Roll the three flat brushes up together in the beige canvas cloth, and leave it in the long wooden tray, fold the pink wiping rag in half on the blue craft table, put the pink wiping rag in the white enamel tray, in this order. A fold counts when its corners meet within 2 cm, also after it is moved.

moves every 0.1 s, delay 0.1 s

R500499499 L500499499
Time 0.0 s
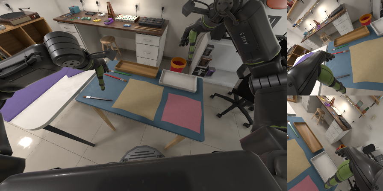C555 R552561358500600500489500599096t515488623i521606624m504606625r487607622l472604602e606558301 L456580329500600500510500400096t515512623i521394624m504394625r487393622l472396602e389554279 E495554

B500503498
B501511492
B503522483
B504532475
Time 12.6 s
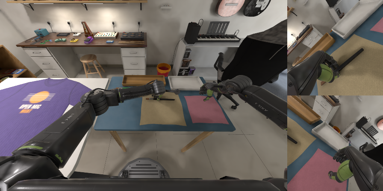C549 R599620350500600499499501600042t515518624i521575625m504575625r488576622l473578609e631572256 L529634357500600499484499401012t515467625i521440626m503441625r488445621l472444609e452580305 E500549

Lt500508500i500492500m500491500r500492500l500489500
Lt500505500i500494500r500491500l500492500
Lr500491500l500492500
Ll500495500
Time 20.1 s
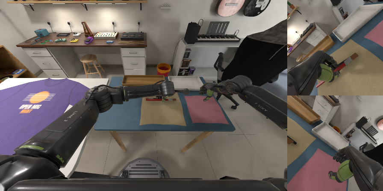C549 R599620350500600500499500600042t515518624i521575625m504575625r488576622l473578609e631572256 L536629350500600499492499400009t515465625i521441626m504442626r487444622l473446610e458576306 E500549

L499509499
hold
hold
hold
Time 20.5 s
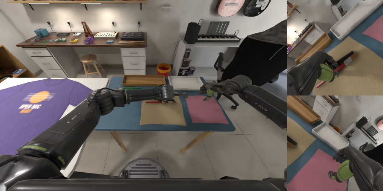C549 R599620350500600500499500600042t515518624i521575625m504575625r488576622l473578609e631572256 L536634350499600499492499400009t515465625i521441626m504442625r487445621l473446610e459579305 E500549

R499499499
Lt499496499i500502499m500501499
Lt500499500i500500501m500499500
Lt500502500i500498500m500498500r500498500l500498500
Lt500504500i500496500m500495501r500495500l500495500
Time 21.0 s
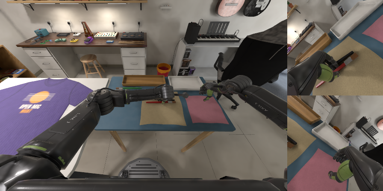C549 R599620350500600499499500600042t515518624i521575625m504575625r488576622l473578609e631572256 L536634350499600499492499400010t515466625i521440626m504442625r487445621l473446610e459579305 E500549

Lt500510499i500490499m500491500r500492500l499486500
Lt500521499i500479500m500476500r500480500l500477500
Lt500529499i500472500m501466499r500473501l500467498
Lt500531500i500466499m501458497r500464501l499468495
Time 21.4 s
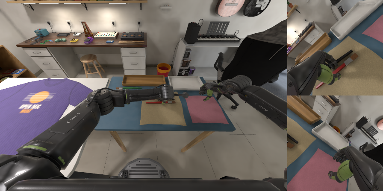C549 R599620350500600499499501600042t515518624i521575625m504575625r488576622l473578609e631572256 L536634350499600499492499400041t515481625i521425626m504426625r487430622l472427610e459579305 E500549

Lt501523499i500475498m501465496l500479495
L499499499t500515498m500485500r500484499l501489495
Li500496499m499499502r500491499l501494496
Lm499505503r500494499
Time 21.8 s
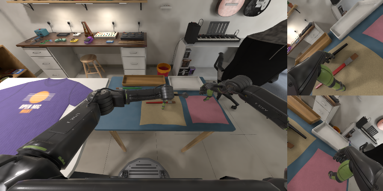C549 R599620350500600499499501600042t515518624i521575625m504575625r488576622l473578609e631572256 L536634350499600499492499400096t515510624i521395624m505389623r487398622l472400605e459579305 E500549

hold
hold
hold
hold
L499490499
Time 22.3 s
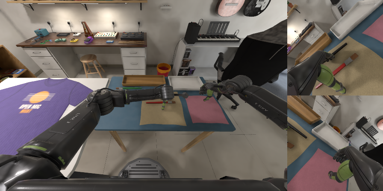C549 R599620350500600499499501600042t515518624i521575625m504575625r488576622l473578609e631572256 L536634350499600499492499400096t515512623i521394624m504393626r487393622l473399604e459579305 E500549

L499475499
L491468503
L477473508500499499500
L464483512
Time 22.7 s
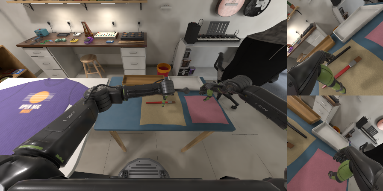C549 R599620350500600500499500600042t515518624i521575625m504575625r488576622l473578609e631572256 L533625351500600499492499400096t515512623i521394624m504393626r487393622l473399604e457575306 E500549

L456491514500498500500e464493503
L453496516500498500500e463493501
L452497517500498500500
L452497516
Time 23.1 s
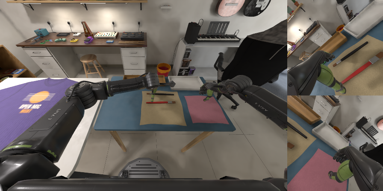C549 R599620350500600500499500600042t515518624i521575625m504575625r488576622l473578609e631572256 L515621358500600499495499400096t515512623i521394624m504393626r487393622l473399604e442573307 E500549

L453498516499499500500
L452498516499498500500
L452498516500498500500
L452497516500498500500e470494491
